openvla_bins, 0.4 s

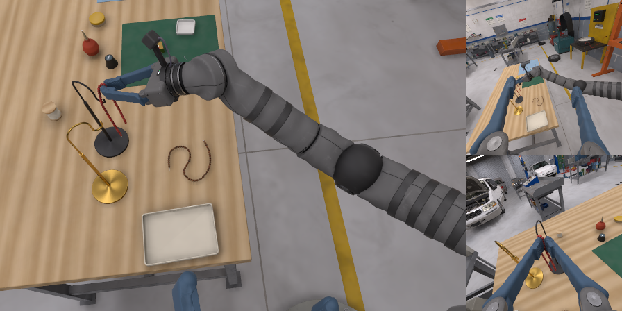R -265 -143 810, -92 4 40, 20 -82 54, 3. L 23 134 343, 2 -74 68, 93 25 25, 124. Camera 1791, -3 -43 -90

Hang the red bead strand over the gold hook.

131 143 106 100 173 139 1 128 128 128 128 128 128 255
